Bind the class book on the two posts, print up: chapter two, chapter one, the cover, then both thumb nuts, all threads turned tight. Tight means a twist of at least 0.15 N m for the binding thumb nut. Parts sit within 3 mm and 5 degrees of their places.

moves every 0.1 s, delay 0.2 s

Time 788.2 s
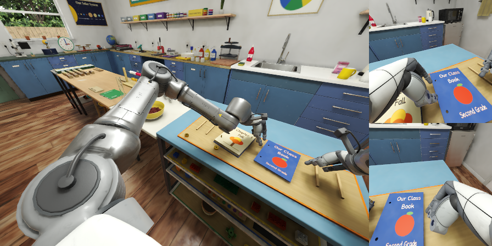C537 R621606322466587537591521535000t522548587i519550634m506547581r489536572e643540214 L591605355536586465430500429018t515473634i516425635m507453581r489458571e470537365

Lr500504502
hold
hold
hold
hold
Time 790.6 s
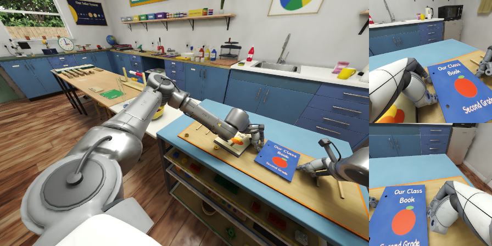C537 R619617324466587537592521534000t522548587i519552635m506547581r489536572e643547218 L593617354535587464429500429018t515474634i516425635m507453581r489465573e472547366

R498481501 L500481497e503484498
R497476501 L500475496e501481498
R497478500 L500477496e501483498
R497483500 L501483498e503487498
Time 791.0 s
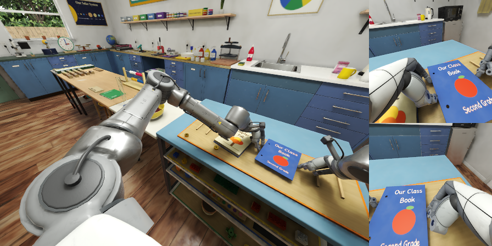C537 R619612324466587537592521534000t522548587i518552635m506547581r489536572e643543217 L592612354535587464429500429018t515474634i516425635m507453581r489465573e471541365

R498491501 L501492498e502494499
Le504498499
L500499497
hold
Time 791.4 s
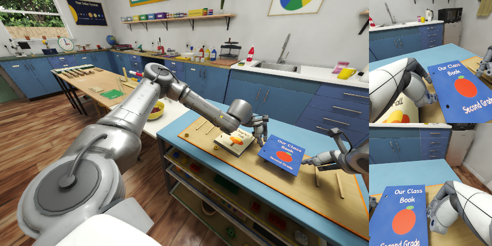C537 R619607324466587536592521534000t522548587i518553635m506547581r489536572e643541217 L593607354535587464429500429018t515474634i516425635m507453581r489465573e471538365

R496498501
R493498504 L496498500
R488498508 L491498505500501499500
R479498515 L482499512
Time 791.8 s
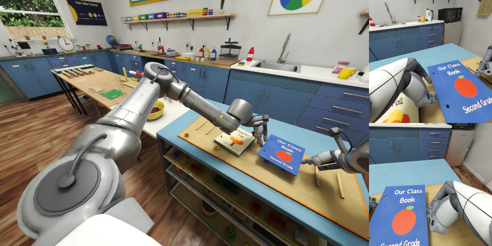C537 R619607325466587536592521534000t522548587i518553635m506547581r489536572e642541218 L592607354535587465429500429018t515474634i516425635m507453581r489465573e471537365

R470498522 L474499519
R463498527500501500500e487500541 L468499525500501500500e474490500
R460499529e484500545 L465499527e473487498
R459499530 L464499527500501500500e473487497
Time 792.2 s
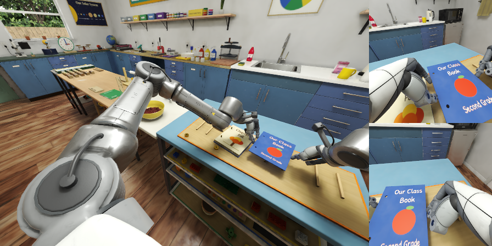C537 R608607333466587536592521534000t522548587i518553635m506547581r489536572e640542229 L582607362535587464429500430018t515474634i516425635m507453581r489465573e461536365

R459499529501501500500 L463499527e475486496
R459498529501501500500 L464498528500501500500
R460499529 L464498527
R463499528 L467499526500501500500
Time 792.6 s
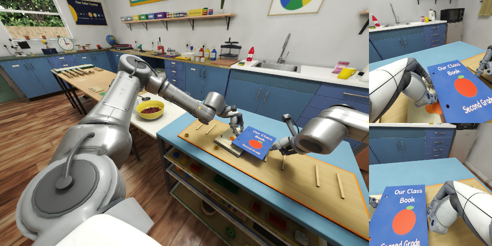C537 R593607345467587537592521532000t522548587i518553635m506547581r489536572e632542246 L567607375535587464428500431018t515474634i516425635m507453581r489465573e449530363

R467500524501501500500 L471500522
R478504515 L482503513500501500500
R489507506 L493506504
R497505501 L500505498
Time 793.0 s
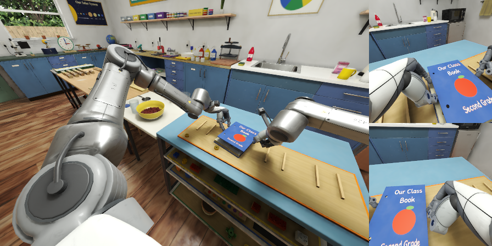C537 R581608354468587537593521531000t522548587i518553635m506547581r489536572e624543258 L555608385535586463427500432018t515474634i516425635m507453581r489465573e444524361

R498502500
hold
hold
R498499499
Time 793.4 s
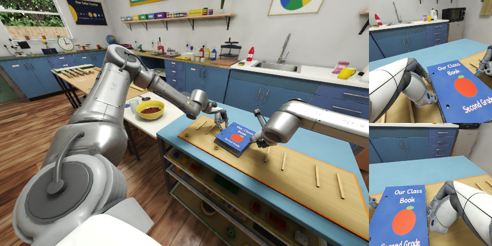C537 R580610355468587538593521531000t522548587i518553635m506547581r489536572e623544259 L554610385534587463427500432018t515474634i516425635m507453581r489465573e444525361

R498500498 L502499496
R498502498 L502501495
R498503498 L502503496
R498504499 L502504497
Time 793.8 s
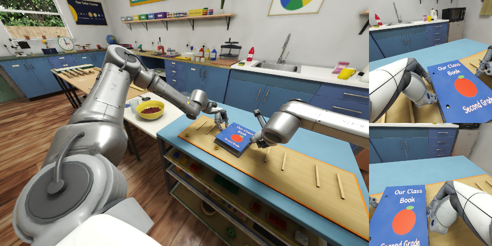C537 R580610354468587538593521531000t522548587i518553635m506547581r489536572e623545259 L554610385534587464427500432018t515474634i516425635m507453581r489465573e444525361

R498505500 L501504497
L501502496
R499500499500500500500
hold
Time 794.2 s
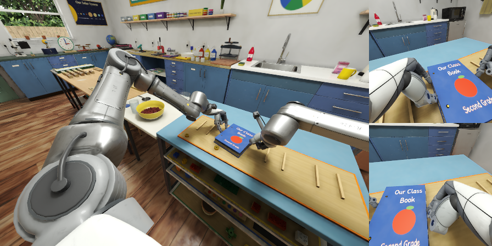C537 R580612354468587538593521531000t522548587i518553635m506547581r489536572e623546259 L554612385534587464427500432018t515474634i516425635m507453581r489465573e443528362

hold
R498502500 L502501497
R499504500 L501503497
R500503499 L500503498
R500500497 L500501499
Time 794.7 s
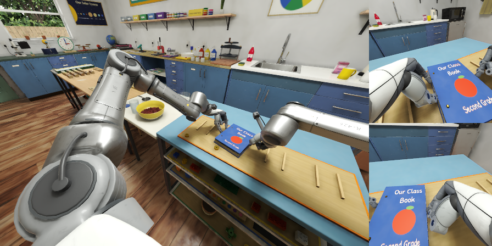C537 R580613354468587538593521531000t522548587i518553635m506547581r489536572e623546259 L554613385534587464427500432018t515474634i516425635m507453581r489465573e443529362

R501500497 L499500500
R502499497 L499499501
hold
hold
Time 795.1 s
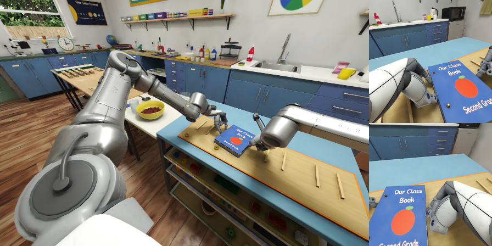C537 R580614354468587538593521531000t522548587i519551634m506547581r489536572e624546258 L554614385534586463427500432018t515474634i516425635m507453581r489465573e443529362

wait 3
L500499498
R501499498 L500499497
R501499497
hold
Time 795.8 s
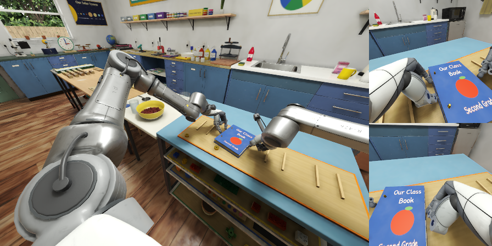C537 R581614353468587538593521531000t522548587i519550634m506547581r489536572e624546258 L554613386535586463427500432018t515473634i516425635m507453581r489465573e443529362

hold
hold
R501497498 L499497499
R502493497 L498493500
R502487496 L498487500
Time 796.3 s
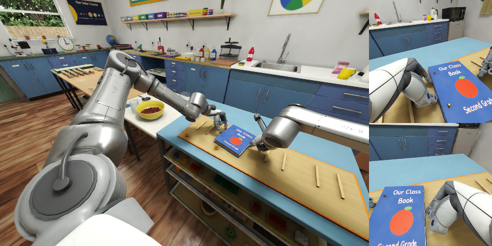C537 R581614353468587538593521531000t522548587i519550634m506547581r489536572e624546258 L554613385534586463427500432018t515473634i516425635m507453581r489465573e443528362

R501483497 L499483499
R501484498 L500485498
R500489499 L501489498
R500495499
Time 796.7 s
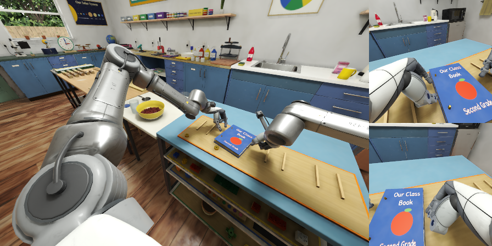C537 R581608352468587538593521531000t522548587i519550634m506547581r489536572e625543257 L553608386535586463427500432018t515473634i516425635m507453581r489465573e444521360

R500498499 L500498499
hold
hold
hold
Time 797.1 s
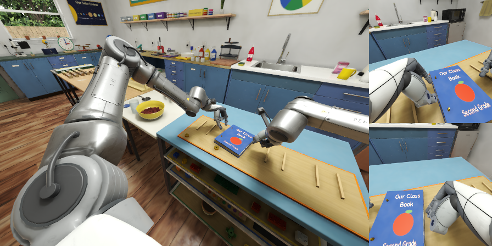C537 R582607352468587538593521531000t522548587i519550634m506547581r489536572e625542257 L553606386535586463427500432018t515473634i516425635m507453581r489465573e445519360

hold
L500500497
hold
hold
hold
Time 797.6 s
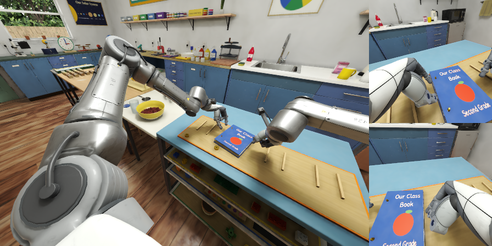C537 R582607352468587538593521531000t522548587i519550634m506547581r489536572e625542257 L553607386534586463427500432018t515473634i516425635m507453581r489465573e445520360

R499499499
R498499500 L499499499 B500500498
R497499502500499500500 L496499501 B499501496
R496499504 L494499502500499500500 B498501494
R494498505500498500500 L492500502500498500500 B498501492
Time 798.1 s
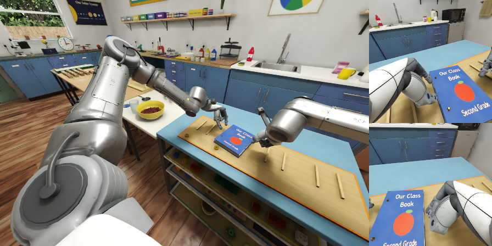C537 R581607353468587538593521531000t522548587i519550634m506547581r489536572e624542257 L553606386535586463427500432018t515473634i516425635m507453581r489465573e445519359

R493498506500498500500 L490500503500498500500 B497501490
R492499508500498500500 L489500504500498500500 B497501488
R490500509501497500500 L487499505500497500500 B496501487
R489499510501497500500 L485499506500496500500 B496502485
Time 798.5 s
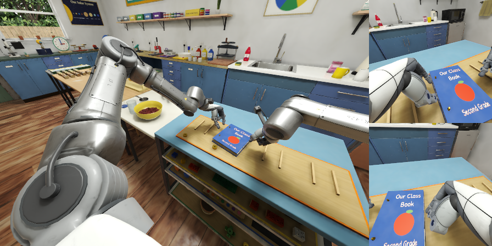C537 R579606355467587537592521534000t522548587i519550634m506547581r489536572e623543259 L550607388535586464428500430018t515473634i516425635m507453581r489465573e442519359

R488499510500497500500 L484499507500496500500 B496502483
R486498512500496500500 L482499507500497500500 B496502482
R486499513500496501500 L481500507500497500500 B495502481
R485499513501496501500 L480499507501496500500 B494503479
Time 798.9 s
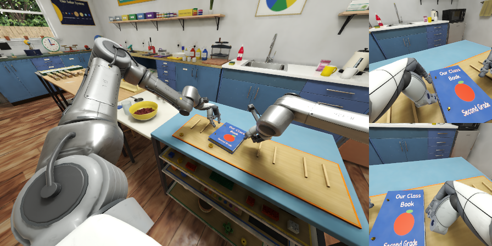C537 R574606361465587535590521538000t522548587i519550634m506547581r489536572e618544264 L543607392538586466432500426018t515473634i516425635m507453581r489465573e437520358

R483499514501495500500 L477499507501495501500 B494503478
R481499514501495499500 L476499508500495500500 B494503477
R481499514500496500500 L476499509500495500500 B494503477
R482499514500496500500 L476500508500495500500 B494503476
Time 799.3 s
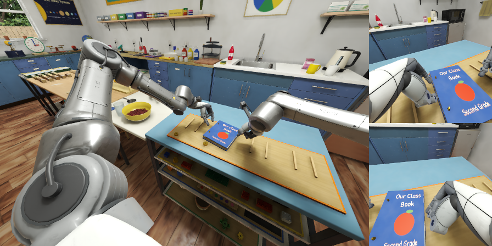C537 R567607367462587532587521544000t522548587i519550634m506547581r489536572e613545269 L534606396539587469437501422018t515473634i516425635m507453581r489465573e428521356

R481499514501495500500 L476499507500495500500e490496494 B494503476
R479499514501495500500 L475499506500495500500e491495494 B493503475
R479499513501495500500 L475499506500495501500e489498494 B493503475
R479498513501495500500 L474499506500495501500 B494503475
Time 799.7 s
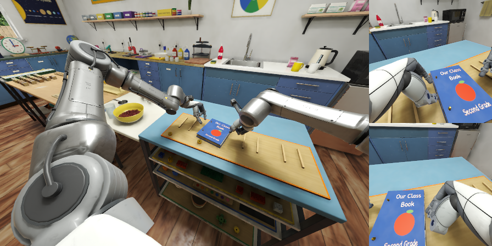C537 R558607373460587530584521550000t522548587i519550634m506547581r489536572e606546274 L524606400542586472443501418018t515473634i516425635m507453581r489465573e422520353

R479499513500495500500 L475500505500496500500 B494503476
R479499512500495501500 L475500505500496500500 B494503476
R479499511501495501500 L475499505500495500500 B494503477
R480498510501496500500 L477498503500495500500 B494503477
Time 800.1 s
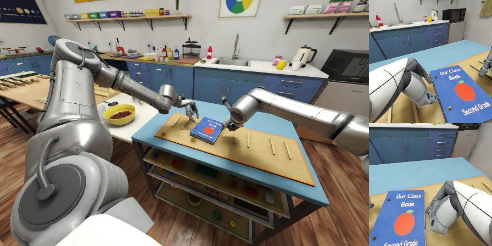C537 R549607380458587526580521556000t522548587i519550634m506547581r489536572e598548279 L513607404543586474449500414018t515473634i516425635m507453581r489465573e414521349

R481499509501496500500 L478499503500496500500 B494502478
R481499508501496500500 L478499503500496500500 B494502479
R483499508500496500500 L480499502500496501500 B495502481
R484498507500497500500 L481499501500496501500 B496502482
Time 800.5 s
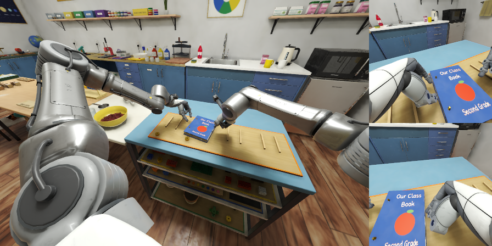C537 R541607384456587524576521561000t522548587i519550634m506547581r489536572e592549283 L503606406545586477454500411018t515473634i516425635m507453581r489465573e408521345

R485499506501497500500 L483499501500497500500 B496502484
R487499505501497500500 L485500500500498500500 B496502486
R488498504 L487499500501498500500 B496502487
R490498503500498500500 L489499500501498500500 B497501489
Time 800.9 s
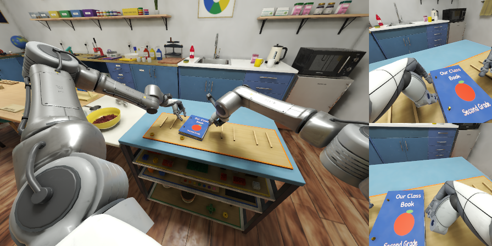C537 R534607388455587522573521565000t522548587i519550634m506547581r489536572e585550286 L495607407546586479459500409018t515473634i516425635m507453581r489465573e403522341

R492499502500498500500 L490499499500498500500 B498501491
R494499501 L493499499500498500500 B498501493
R495499501501499500500 L496499499 B498501494
L497499499
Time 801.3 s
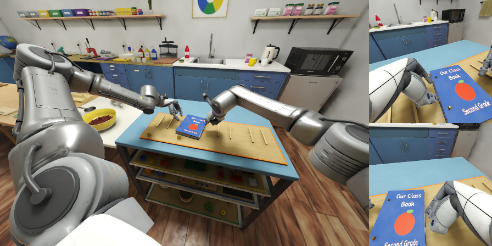C537 R530606390455587520571521567000t522548587i519550634m506547581r489536572e582550288 L490606408547586481462500408018t515473634i516425635m507453581r489465573e399523339

hold
R500499498
hold
L500499498
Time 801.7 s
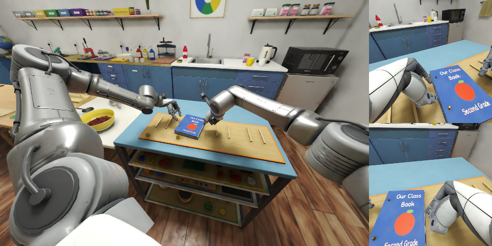C537 R529606390455587520570521568000t522548587i519550634m506547581r489536572e581550288 L489607408547586481462500407018t515473634i516425635m507453581r489465573e399523339

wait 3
Lt500501500i500497500m500500501
Lt498510501i500488502m499499513r500499499
Lt496523502i504475502m498482539r500497499
Lt495531499i505473500m499459549r500494499
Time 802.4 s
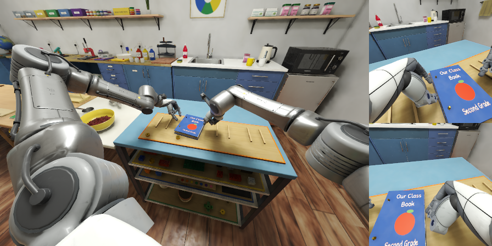C537 R529607390455587520570521568000t522548587i519550634m506547581r489536572e581550288 L489607408547586481462500407020t514474634i516423635m507453582r489465573e399523339

Lt496526497i506479498m499444535r500493499
Li506487497m502453514r500495500
Lm502473502
hold
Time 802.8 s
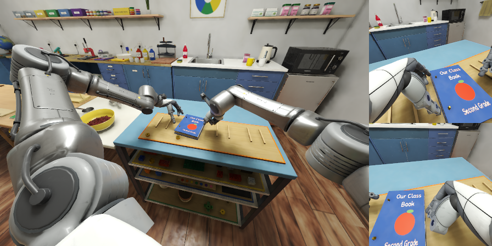C537 R529607390455587521570521568000t522548587i519550634m506547581r489536572e581550288 L489607408547586481462500407093t509507634i522391636m505405635r489458571e399523339

Lt500499500i501497499m501500500
R500499498501499499500 L500499497500499500500t501494501i501499499m500506500
R501498496502497498500 L500499495500497501500t501491501i500503499m500509500
R502497494504494497500 L500498492500494503500t502489500i500506499m500510500
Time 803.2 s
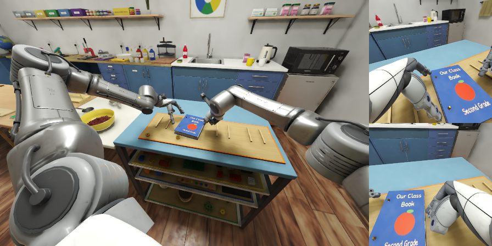C537 R529607390455587521570521568000t522548587i519550634m506547581r489536572e581550288 L489607408547586482462501407102t509509633i525392636m507389635r489457572e398523338

R503496493506491495500 L501497488500490504500t502489500i500506499m500511500
R505496491508488493500 L501497485500487505500t502490500i500507499m500511500
R505496490509486492500 L501497484500484506500t502490500i500508500m500511500
R506496489509486492500 L501496483500483506500t502490500i500510500m500510500
